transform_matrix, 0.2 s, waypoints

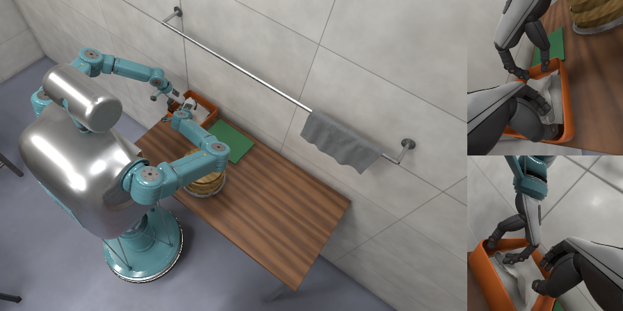R 539 39 97, 32 13 -94, 87 35 34, 29, tips 15 24 124, 22 69 126, 4 69 126. L 524 133 52, -10 15 -98, -57 81 18, 30, tips 15 -24 124, 21 -69 126, 4 -69 125. Base. Camera -149 -666 1372, 42 27 -87, 61 -79 6
right matrix: -0.372 0.872 0.317 0.539 0.928 0.349 0.130 0.039 0.002 0.343 -0.939 0.097; gripper: 0.029; thumb: 0.015 0.024 0.124; index: 0.022 0.069 0.126; middle: 0.004 0.069 0.126
left matrix: -0.819 -0.565 -0.101 0.524 -0.574 0.805 0.149 0.133 -0.003 0.180 -0.984 0.052; gripper: 0.030; thumb: 0.015 -0.024 0.124; index: 0.021 -0.069 0.126; middle: 0.004 -0.069 0.125
base: 0.000 0.000 0.000

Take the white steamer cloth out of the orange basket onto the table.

right thumb: 0.015 0.025 0.125
left matrix: -0.818 -0.566 -0.100 0.525 -0.575 0.805 0.149 0.133 -0.004 0.179 -0.984 0.051; thumb: 0.015 -0.024 0.125
